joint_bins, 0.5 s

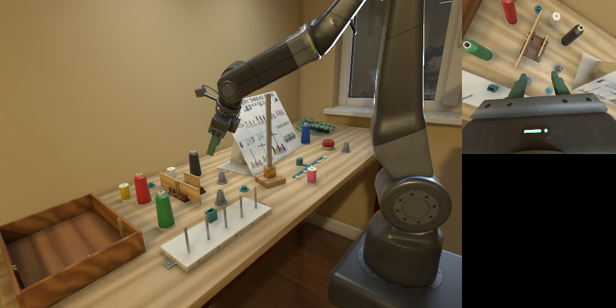R joints -22 17 98 -13 39 -1, 552 99 180, 48 5 -88, 46 -86 21, 51. Torso joints 330. Base. Camera -32 606 419, 67 -66 -33, -72 -69 -7

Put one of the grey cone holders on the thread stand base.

156 155 93 149 156 153 118 128 128 128 128
